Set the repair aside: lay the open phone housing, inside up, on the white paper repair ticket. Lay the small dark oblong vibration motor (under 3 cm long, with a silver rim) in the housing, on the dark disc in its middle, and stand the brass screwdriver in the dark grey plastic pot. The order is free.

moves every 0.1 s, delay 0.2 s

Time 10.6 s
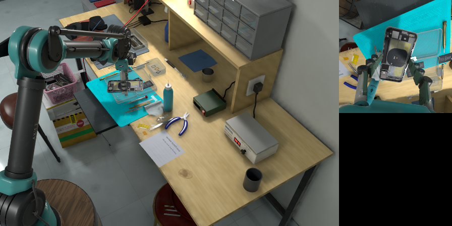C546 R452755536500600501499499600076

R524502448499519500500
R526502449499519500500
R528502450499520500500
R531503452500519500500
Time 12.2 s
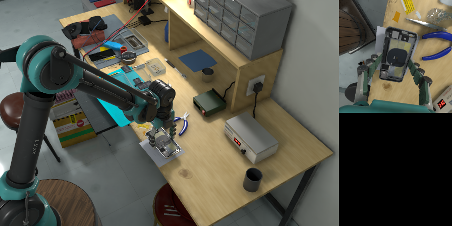C546 R493768469500600500582500558076

hold
R499504500
R499510500
R499512500
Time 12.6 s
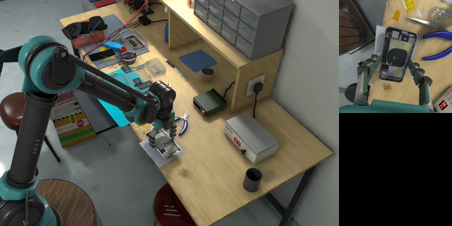C546 R493769469500600500582500558076

R499509499
R499506499
R499503499
hold
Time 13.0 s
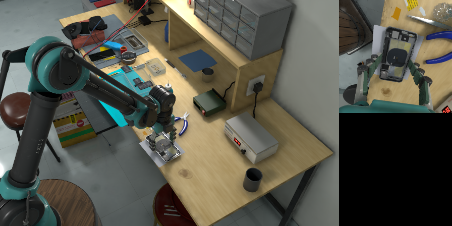C546 R493774469500600500582500558076

hold
hold
R500499499500500500517
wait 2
R499499500
hold
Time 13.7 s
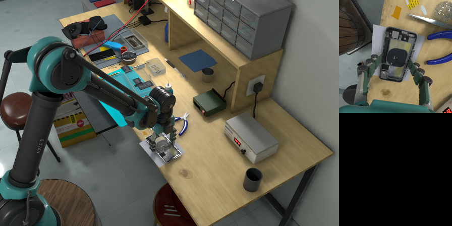C546 R493775469500600500582500558076

hold
hold
hold
hold
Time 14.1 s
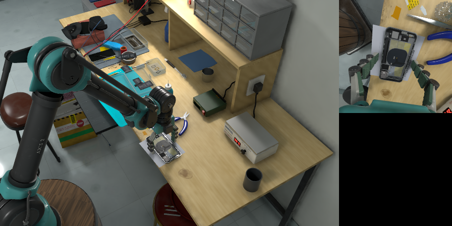C546 R493775469500600500582500558093

hold
R499484499500500500460
R498470501500499500460
R492463510500495500460
R486465522500489500460
R481476532500484500460
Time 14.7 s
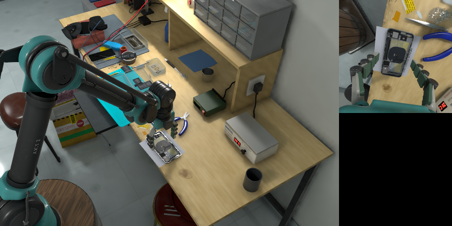C546 R493767470500600500581500559087

R478490538501482500471
R476497541501481500500
R475497541501480500500
R476497540501480500500
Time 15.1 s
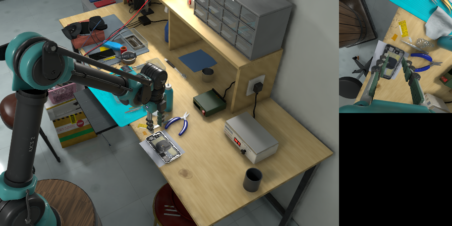C546 R485759484500600500565501576039

R476497540501481500500
R476497540500481500500
R476497540500481500500
R476497540501480500500
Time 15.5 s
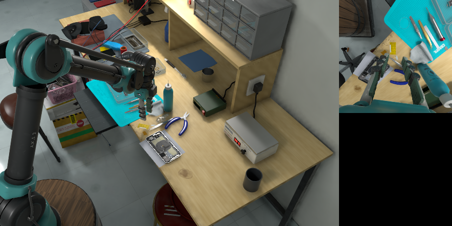C546 R474758502500600500540500592039

R476497539501480500500
R477497539501481501500
R477497539501481501500
R476498540501481500500
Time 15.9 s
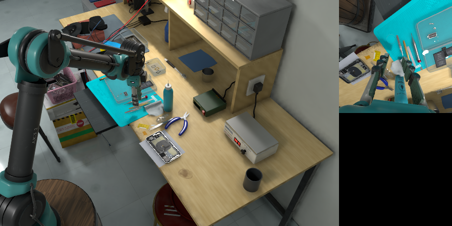C546 R464758519500600499512501599039

R476499540501481500500
R478501537501481500500
R480504533500483500500
R483508526500485500500
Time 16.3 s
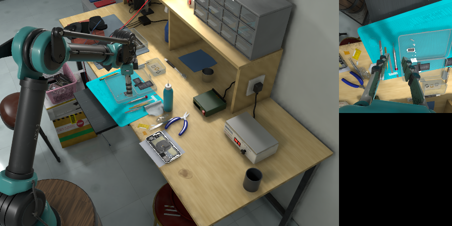C546 R455758536500600500484500599039

R488511519501488500500
R494511510501493500500
R497509504501497500500
R499504500
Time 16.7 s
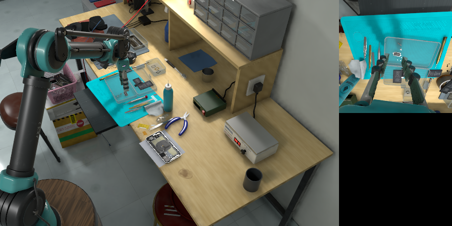C546 R448762547500600500464500593039

R499501499500499501500
hold
R500499500500500500500
hold
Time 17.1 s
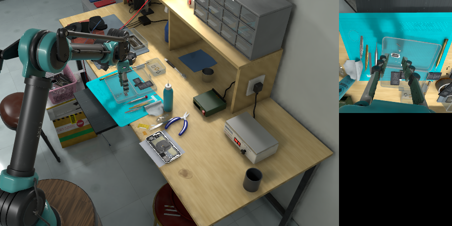C546 R448764547500600500462500592039

hold
R499506499500501500500
R499515499500502500500
R500517499
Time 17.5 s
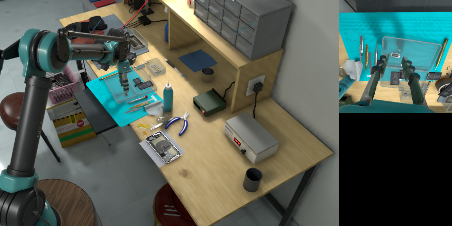C546 R448765547500600500462500593039

R500514499
R499509499
R499505500
R500502500
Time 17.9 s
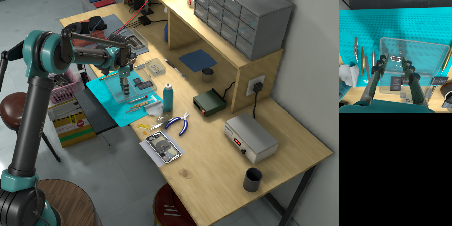C546 R448772547500600500464500593039

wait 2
R500500499500500500490
R500500499500500500490
R500499499500500500490
hold
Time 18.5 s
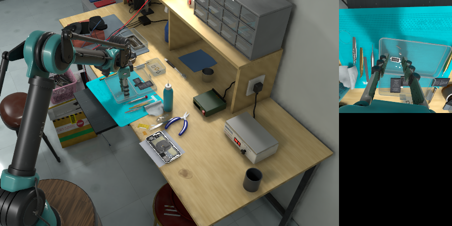C546 R448773547500600500464500593039

R499500500500500499491
hold
hold
hold
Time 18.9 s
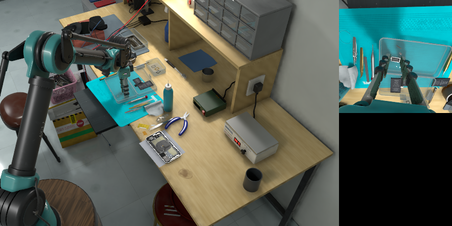C546 R448773547500600500464500593029

hold
hold
hold
hold
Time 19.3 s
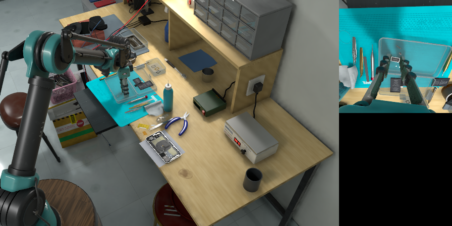C546 R448773547500600500464500593025

R500486499
R500472497
R504461490
R510459482501498500500
R518472469501497500500
R523487458500496500500
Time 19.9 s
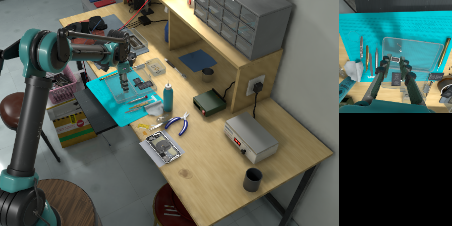C546 R449763546500600500464501593025

R526496453499496500500
R526499452499496500500
R526501453499496500500
R526500453500496500500
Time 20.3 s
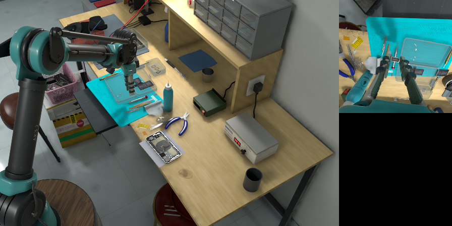C546 R458756530500600501459500591025

R527500453500496500500
R527500452499496499500
R526500453499496499500
R526500453499496499500
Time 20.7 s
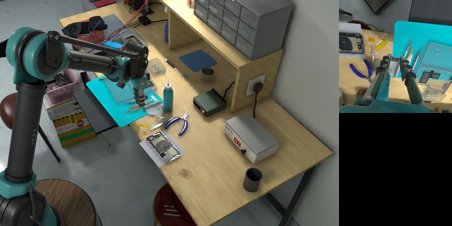C546 R470756510499600501453499588025

R526501453499496500500
R526502454499495500500
R525505456499496499500
R522508460499496499500
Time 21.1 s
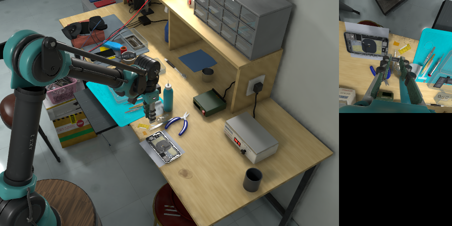C546 R481757490499600501448499585025

R517513469
R511516479500498500500
R505514489
R502509496
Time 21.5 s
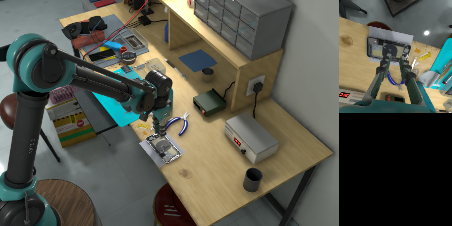C546 R491761474500600500443499582025

R500504499
hold
hold
hold
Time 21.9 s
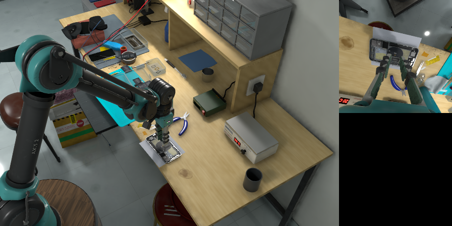C546 R493766471500600500442500582025

hold
R500505500
R500511500
R499512499
R499509499
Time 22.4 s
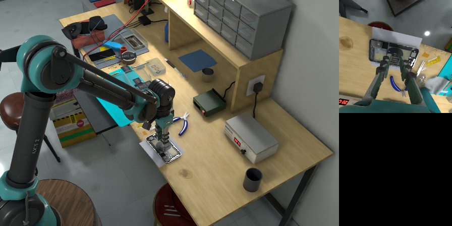C546 R493768471500600500442500582025

R499506499
R500503500
hold
R499499499
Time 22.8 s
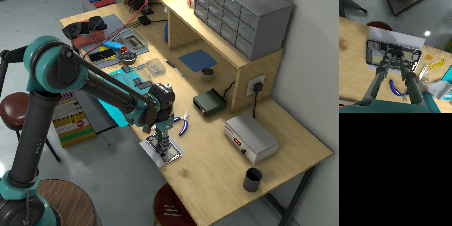C546 R493772471500600500442500582025

hold
hold
R499499500500499500510
hold
hold
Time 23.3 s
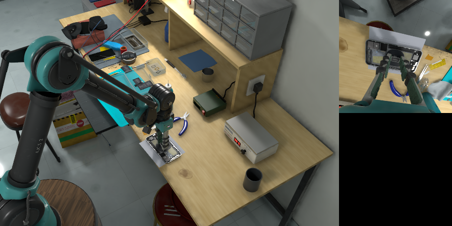C546 R493773471500600500442500582025

R500498499
hold
hold
hold
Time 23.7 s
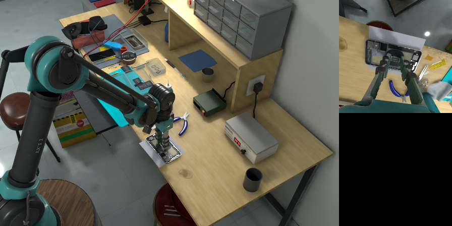C546 R493773471500600500442500581030

hold
R499485499500500500482
R498471501
R491464510500501499500
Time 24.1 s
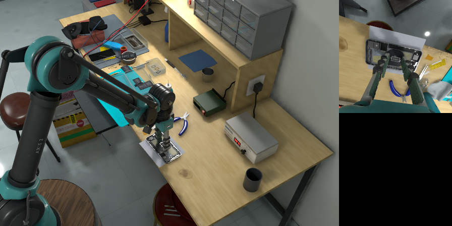C546 R493772471500600500442500581035

R483465521
R474477532501500498500
R469490539502500498500
R467497543502500498500
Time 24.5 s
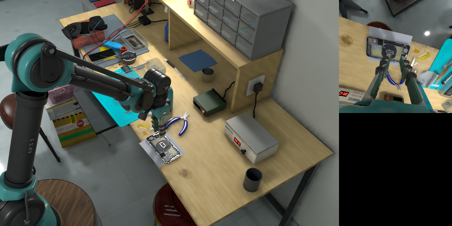C546 R488758477501600500442501582021

R466498543502501498500
R466498543
R466498543502500499500
R467498543502500499500
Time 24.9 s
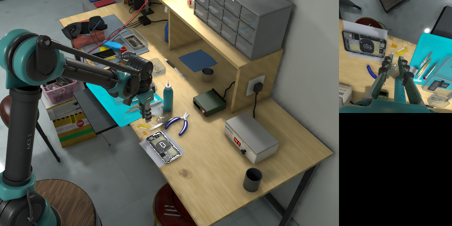C546 R474757495504600502443501582017

R466498543502501499500
R467499543502501499500
R467498543502500498500
R467498543502500498500
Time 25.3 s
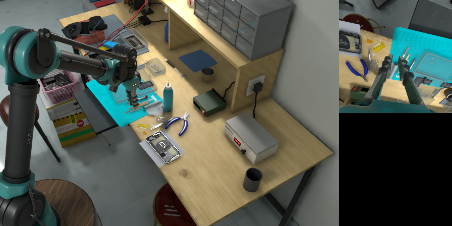C546 R460757514506600503444501583017

R466498542502500499500
R467499542502500499500
R467499542502500499500
R467498543502501499500
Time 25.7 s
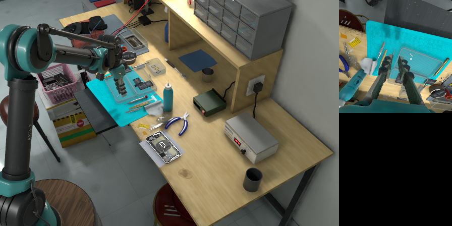C546 R446757532509600505444501583017

R467498543502501498500
R467498542502500498500
R467499542502500499500
R469502540502500499500
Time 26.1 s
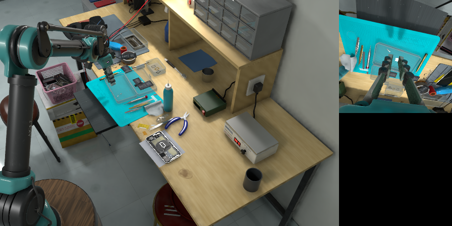C546 R432757551512599506445501583017

R471506537502500498500
R477510529
R483512520502500499500
R491511510
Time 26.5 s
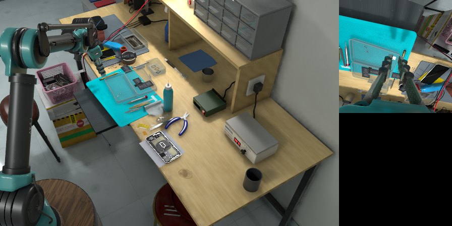C546 R419759568514599508445501583017

R496508503
R500505500
hold
hold
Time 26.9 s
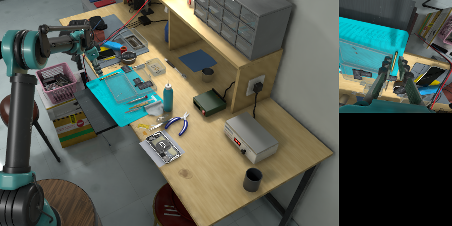C546 R415764572515598509445500583017

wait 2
R499507501
R499515503
R499517502
R499514500
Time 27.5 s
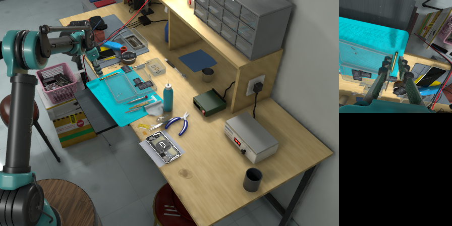C546 R415765572514598510445500583017

R499509499
R500506500
R500502499
hold
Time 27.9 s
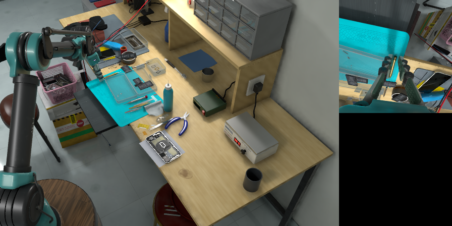C546 R415772573515598510445500583017

hold
R500499499500500500491
R500499499500500500491
R500499499500500500491
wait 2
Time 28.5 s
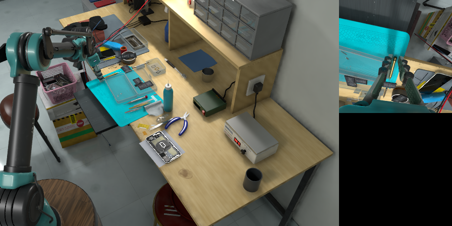C546 R415773573514598510445500583017

R499499500500500500497
hold
hold
hold
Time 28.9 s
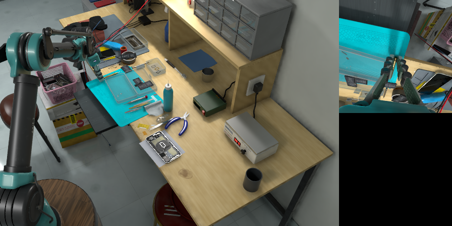C546 R415773573514599510445500583009

hold
R500485499
R500470498
R505459490498499500500
R511456480496496500500
R519466466492493501500
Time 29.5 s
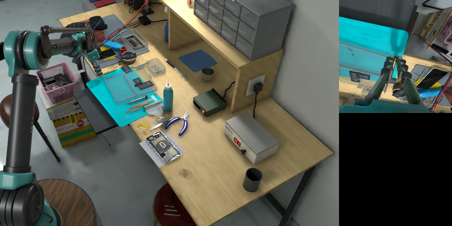C546 R415765572514599509445500583009

R524480456490491501500
R527489452489491501500
R527491450488490501500
R528491450487490501500
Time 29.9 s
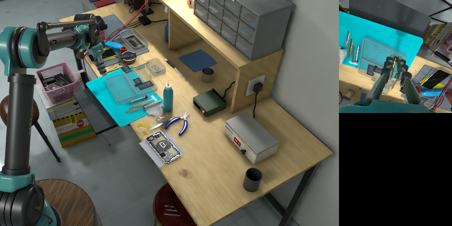C546 R424753557513599499436509576009

R528491450487490501500
R528491450488490501500
R528492450488490501500
R528492450487490501500
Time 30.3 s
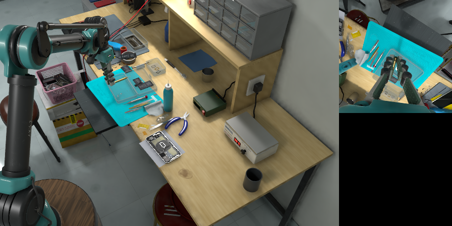C546 R436749537512598484425520564009

R529491450487490500500
R529491450488490500500
R529491451488490501500
R531491452487490501500
